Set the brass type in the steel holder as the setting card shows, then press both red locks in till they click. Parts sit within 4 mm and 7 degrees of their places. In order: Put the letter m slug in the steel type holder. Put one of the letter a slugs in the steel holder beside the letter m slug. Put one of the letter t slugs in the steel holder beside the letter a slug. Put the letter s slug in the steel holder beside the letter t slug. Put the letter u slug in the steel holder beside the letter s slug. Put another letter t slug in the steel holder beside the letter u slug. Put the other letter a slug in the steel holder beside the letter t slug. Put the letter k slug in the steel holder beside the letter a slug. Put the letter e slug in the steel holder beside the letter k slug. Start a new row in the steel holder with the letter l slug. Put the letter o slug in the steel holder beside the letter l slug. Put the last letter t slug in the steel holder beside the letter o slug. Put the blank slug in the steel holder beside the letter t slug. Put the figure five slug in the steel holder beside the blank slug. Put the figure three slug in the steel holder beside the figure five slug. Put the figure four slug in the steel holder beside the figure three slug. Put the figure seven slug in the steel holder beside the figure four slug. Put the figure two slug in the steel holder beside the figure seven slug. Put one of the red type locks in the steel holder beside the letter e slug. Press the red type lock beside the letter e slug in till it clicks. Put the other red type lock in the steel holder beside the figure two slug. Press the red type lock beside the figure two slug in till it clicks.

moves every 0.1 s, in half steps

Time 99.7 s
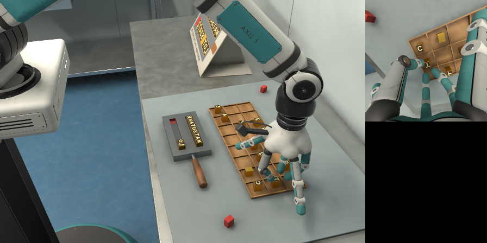C538 R550649389496600498589505544024t500480646i612464630m512516647r488516647l387463629e473523402

R496506507
R496514513500502500500
R497518509
R497518503t500501501i501500499m499498500r502498500
R497514500t500504501m497496500r504495500
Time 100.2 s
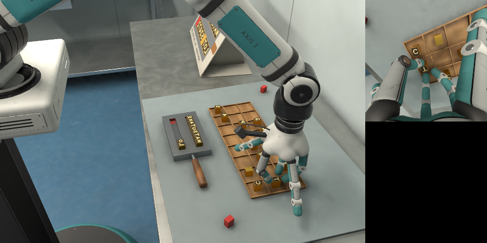C538 R549653391496600498590505544024t500480646i612464630m512516647r488516647l387463629e474525403

R499506499t500505500m497496500
Rt500506499i502499498m497495499r504495499
Rt500502499m499499499r502498499
R497500500t500502499i501499499r501497498l502501502
Rl503501503
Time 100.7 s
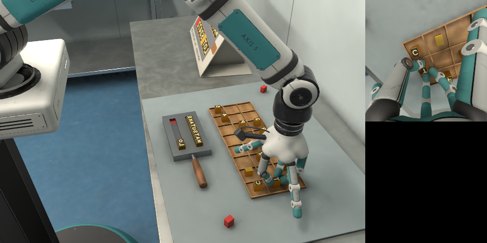C538 R549654391496600498590505544015t500483647i612464630m509512646r491513648l388463629e475525403

Ri499500501l503501503
Rl503501502
R497488500
R497470500
R494450503
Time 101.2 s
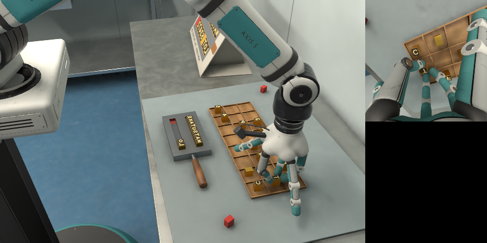C538 R549651391496600498590505544016t500483647i611464631m509512646r491513647l392465633e474523403

R487436507
R469444520
R441470538500498500500
R419490552
R405496561500496500500
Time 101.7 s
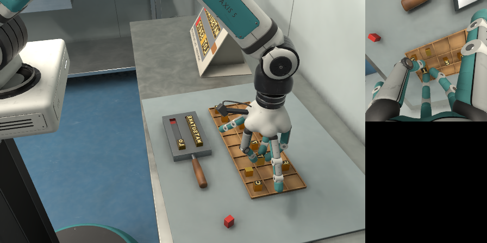C538 R537641399496600498589504544016t500483647i611464631m509512646r491513647l392465633e464510407

R399498564
R398498565501498501500
R398498565501496501500
R398498565
R399498564501498501500
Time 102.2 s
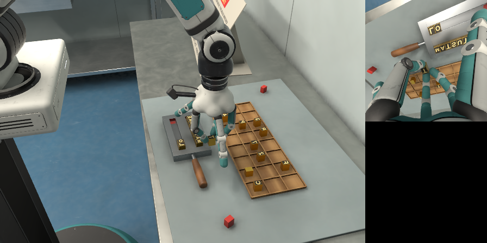C538 R509641418497600497588504547016t500483647i611464631m509512646r491513647l392465633e450497416

R403498559501496501500
R420504548
R445514533
R469518517
R487518504
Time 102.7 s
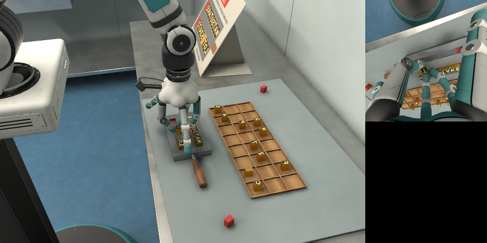C538 R491643430496600498587504549016t500483647i611464631m509512646r491513647l392465633e443493422

R497514500
hold
hold
hold
hold
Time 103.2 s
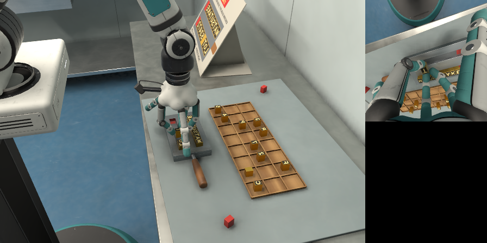C538 R491645430496600498587505549016t500483647i611464631m509512646r491513647l392465633e445494422

hold
hold
hold
R499498496
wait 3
R501500499500502500500
R503504497500504500500
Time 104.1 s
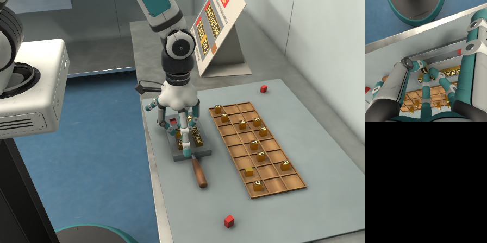C538 R491645430496600498587505548016t500483647i611464631m509512646r491513647l392465633e445494422

R501508496500504500500
R499510496
R499510496
R498512493
R500514494
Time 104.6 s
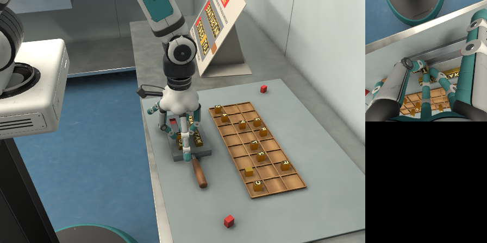C538 R492649429496600498588505547016t500483647i611464631m509512646r491513647l392465633e448496422

R500512497
R499510499
R500508497
R500504497
hold
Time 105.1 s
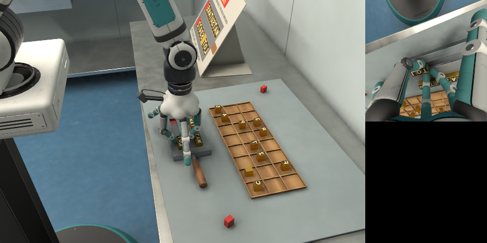C538 R492652429496600498588505547016t500483647i611464631m509512646r491513647l392465633e450497422

R497500497
hold
Rr500498500l500500501
Rt500501500r500499500l500500501
R499498499t500499500r499500500l501500500
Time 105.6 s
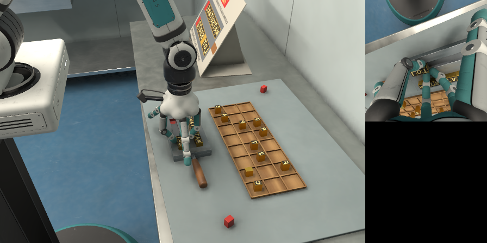C538 R492652429496600498588505547016t500483647i611464631m509512646r491513647l391464632e450497422

Rm501501500r499501500
Rt500499500l502501501
Rt500499500m501502500r499502500l498500498
Rt500497500m502503500r497503500
Rm501502500r497503500
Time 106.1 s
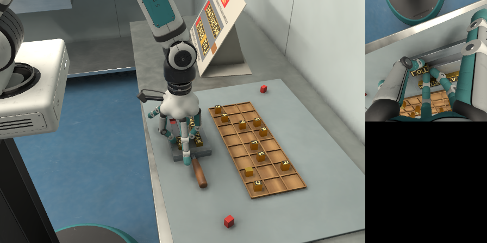C538 R492652429496600498588505547020t500481648i611464631m510514646r490514647l396467637e450497422

Rl494498495
Rt500500499i501500499m501501500l493497493
Rl493497493
hold
hold
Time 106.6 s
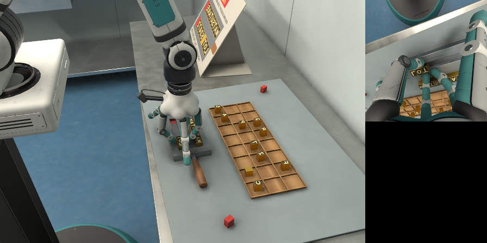C538 R492652429496600498588505547024t500479647i610464632m512516646r488516647l393465634e450497422

R497480497
R500462497
R506464491i503499497m500500501l495499495
R518476484
R545488468
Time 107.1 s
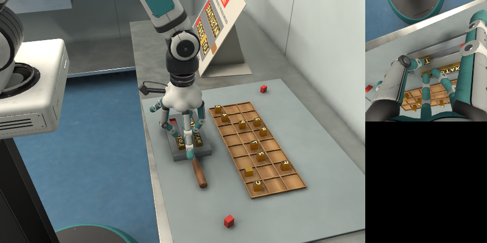C538 R495644426496600498588505547025t500479647i610464631m512516647r488517647l393465634e446494421

R567496451500502500500i503499497l495498495
R584498439
R594498432l495498495
R598498431499502499500
R597500432
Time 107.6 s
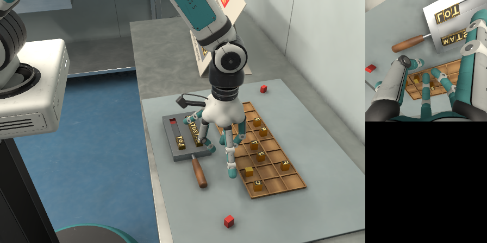C538 R520644409496600498589505545024t500479646i611464631m512516647r488517647l391465633e456502413

R588502438499502499500l498499498
R574506447
R549514464
R524520481
R507514493l496499496
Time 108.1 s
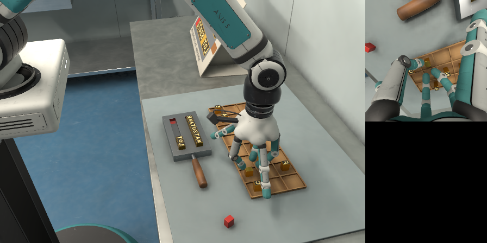C538 R535648399496600498589505545025t500479646i611464631m512516647r488517647l392465633e466512407

R500506497
Rl497499498
hold
Rl496499496
hold
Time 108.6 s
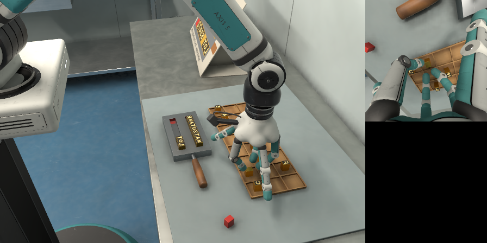C538 R535649398496600498589505545025t500479646i611464631m512516647r488517647l389464631e467513407

hold
hold
hold
R499498501
hold
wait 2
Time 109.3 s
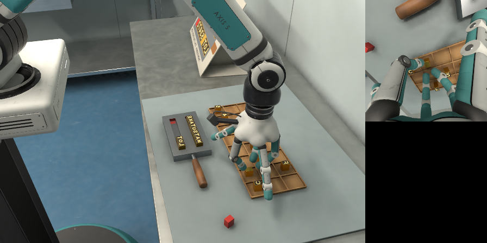C538 R535649399496600498589505545025t500479646i611464631m512516647r488517647l388463629e467513407

R497510506500502500500
R496520513500504500500
R496524510
R497520503t500502500m499498500r501498500
R499514499t500505500m497495500r503496500
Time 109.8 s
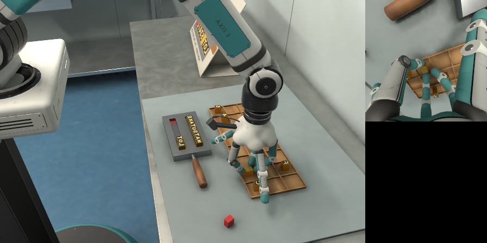C538 R534654401496600498590505543023t500480647i611464631m511515647r488516647l388463629e469515407

R499506499r503496500
Rt500505500m496495499r504495499
Rt500501500m498498499r501499499
Rt500501499i501500499r501498499l501500501
Ri500501500l503501502
R499496499l503501503
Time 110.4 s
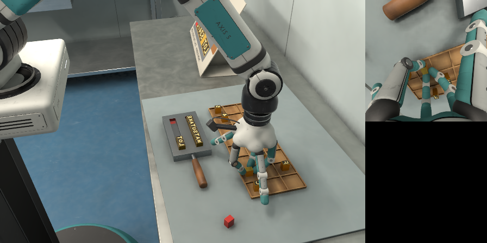C538 R534655401496600498590505543015t500484647i610464632m508511646r490514647l388464630e469516407

R499480499l503501503
R497458500i501499498
R492440506
R478434514
R454454530500498500500
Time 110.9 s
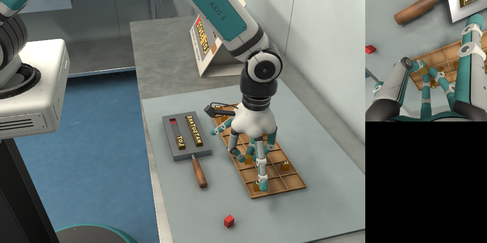C538 R533643402496600498590504543015t500483647i606466635m508511646r490514647l391465633e463508409

R431480548501496501500
R415494559501496501500
R405498566500496500500
R399498569500496500500
R400498568501496501500
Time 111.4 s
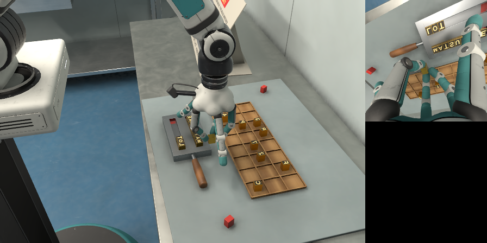C538 R509641419497600497588504547015t500483646i606466635m508511646r490514647l391465633e450497417

R407498563501496501500
R417502556
R440512539501498501500
R464522523
R483524509
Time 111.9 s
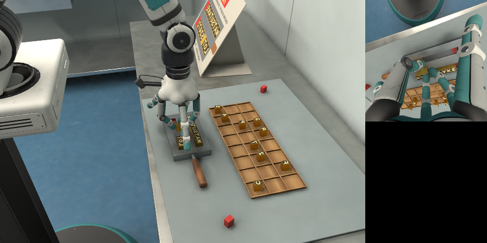C538 R491644433496600497587505549015t500483646i606466635m508511646r490514647l391465633e443493423

R496518501
hold
hold
hold
hold
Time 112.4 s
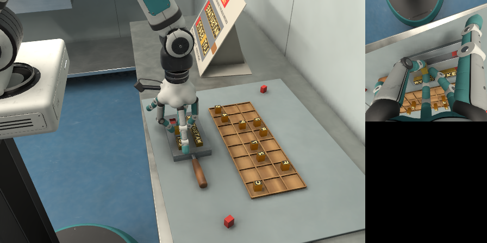C538 R490646433496600498587505549015t500483646i606466635m508511646r490514647l391465633e445494424

hold
hold
hold
R499500496
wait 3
R500498497500498500500
R500500497
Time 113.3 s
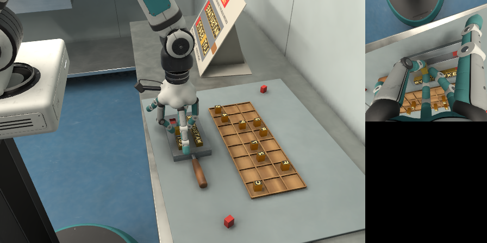C538 R490646433496600498587505549015t500483646i606466635m508511646r490514647l391465633e445494424

R500506497500498500500
R500510497
R500512494
R498512493
R500512494
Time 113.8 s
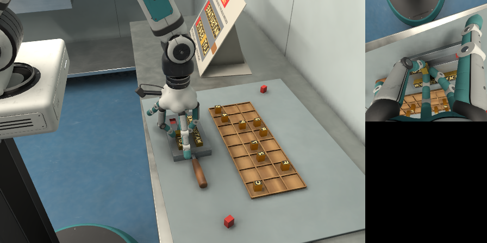C538 R491650432496600498586505550015t500484646i606466635m508511646r491514647l391465633e448496424

R499512496
R499510496
hold
hold
R499500499
hold
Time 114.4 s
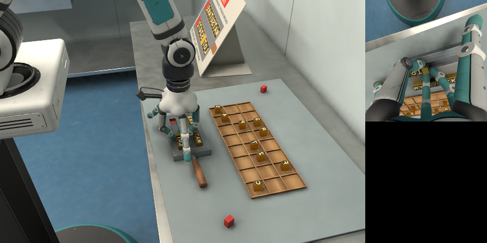C538 R491652432496600498586505550015t500483646i606466635m509511647r491514647l391465633e450497424

hold
R499498496t500501500i504499497r500498499
Rt500501500i501500499m499500500r500499500
Rt500499500i500500501m500501500r499500500
R499498499m500501500r499501500
Rt500498500i501500499m501501500
Ri500500501m501501500r499501500
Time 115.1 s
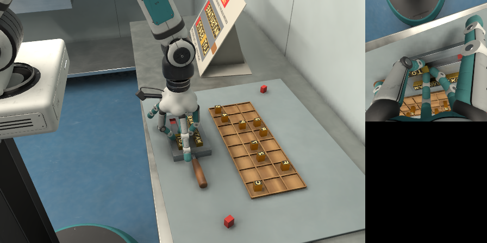C538 R491651432496600498586505550018t500482647i606466635m510512647r490515647l391465633e450497424

R499496499t500497500i498500502m502503500r498503500
R499482499t500498500i500499500
R499466499i504498496m502503500r499502500l498499498
R504464504i507498494m501502500r499500500l497499497
R513474513500502500500i505499496l497499497
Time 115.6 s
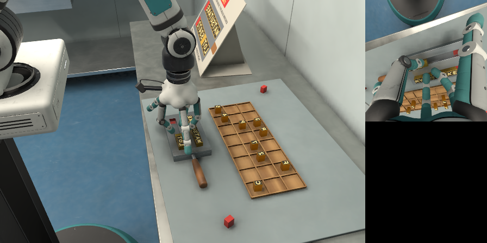C538 R492645433496600498587505550024t500480647i608465634m512516647r488517647l390464631e445494423

R533486535500506500500l497499498
R552496559500508500500i504499497
R566498575500510500500
R575498584501514499500
R576500585501514499500l499500499
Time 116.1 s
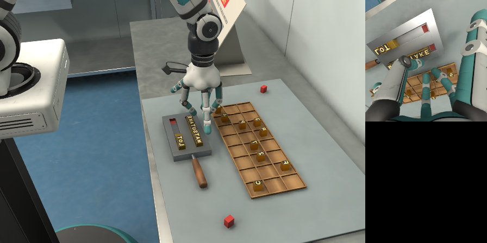C538 R509644452496600498591505541025t500480647i611464631m512516647r488516647l389464631e451500431

R572500581501512499500i502499498
R557508564501508499500l498499498
R539516543501506499500
R520518520
R506514506l499500499
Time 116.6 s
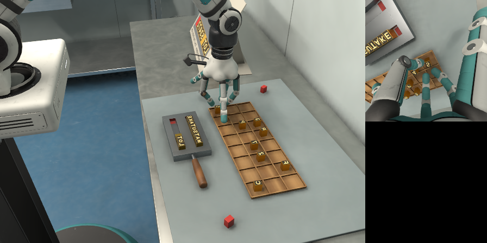C538 R521648465496600498594505535025t500480647i613463629m512516647r488516647l387463629e459510439

hold
hold
hold
Rl498499498
hold
hold
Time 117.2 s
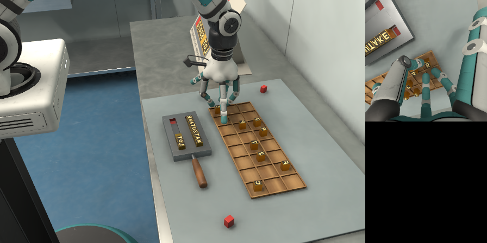C538 R521649465496600498594504535025t500480647i613463629m512516647r488516647l388463630e460510439

R499506504500498500500l499500499
R499516510500496500500
R499520507
R497518500t500502500m498498500r502498500
R497512497t500505500m496496500r504495500
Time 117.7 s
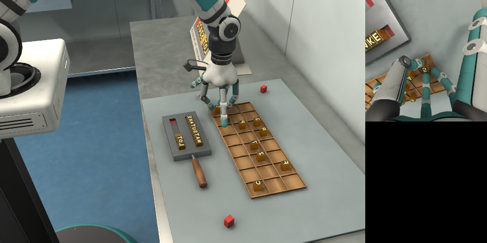C538 R521653467496600498593504537023t500481647i613463629m512515647r488516647l389464631e462513441

R497506497t500505500m496496500
Rt500506499m496495499r504495499
Rt500502499m499498499r501498499
Ri499501501r501498498l500500499
Ri498501502m500500499
